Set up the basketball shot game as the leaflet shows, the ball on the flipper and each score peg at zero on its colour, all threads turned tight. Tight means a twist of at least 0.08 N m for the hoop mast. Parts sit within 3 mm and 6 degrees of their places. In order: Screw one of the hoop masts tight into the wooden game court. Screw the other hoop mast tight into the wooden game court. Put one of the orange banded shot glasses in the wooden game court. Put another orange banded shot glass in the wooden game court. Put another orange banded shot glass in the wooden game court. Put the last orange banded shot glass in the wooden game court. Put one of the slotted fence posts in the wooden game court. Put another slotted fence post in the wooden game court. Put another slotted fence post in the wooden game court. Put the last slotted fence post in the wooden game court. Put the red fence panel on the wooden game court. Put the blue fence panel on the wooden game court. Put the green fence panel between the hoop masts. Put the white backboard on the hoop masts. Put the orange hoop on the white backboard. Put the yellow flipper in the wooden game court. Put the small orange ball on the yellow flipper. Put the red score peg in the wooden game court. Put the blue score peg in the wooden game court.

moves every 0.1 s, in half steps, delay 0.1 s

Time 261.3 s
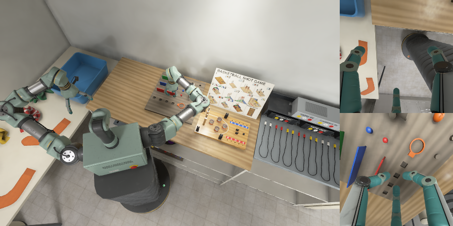C561 R504791460500600500465500406033t500476647i522512646m479512647e546744408 L360737404500600500597500523142t500582647i571459647m429459647e307691360

R442528579
R463532551
R482532523e469508523
R496524505
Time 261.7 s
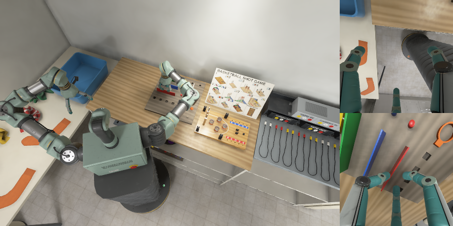C561 R495796473500600500465500406033t500476647i521512646m479512647e536745416 L360737405500600500597500523142t500582647i571459647m429459647e307691360

R501514497
R501504497500500500500
hold
hold
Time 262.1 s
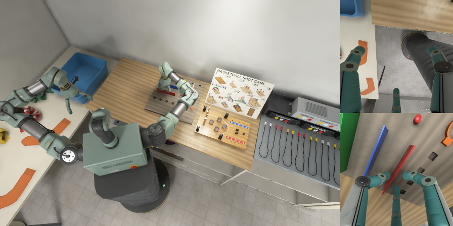C561 R495798473500600500465500406033t500476647i522512646m479512647e536745416 L360737404500600500597500523142t500582647i571459647m429459647e307691360

hold
hold
R501514497t500503500i497499501m503498500
R501534497t500504498i497499499m504498498
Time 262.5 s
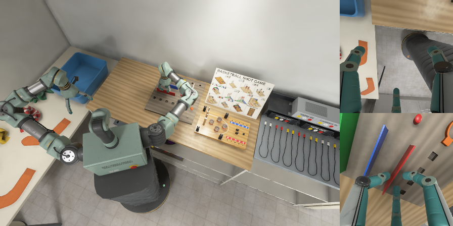C561 R495799473500600500466500406033t500476647i522512646m479512647e536745416 L360737405500600500597500523142t500582647i571459647m429459647e307691360

R501552497t500507497i492496497m509495496
R499556498t500502499i498499499m502499499
R499538498t500504499i495497498m505497498
R501520497t500506498i492495497m508496497
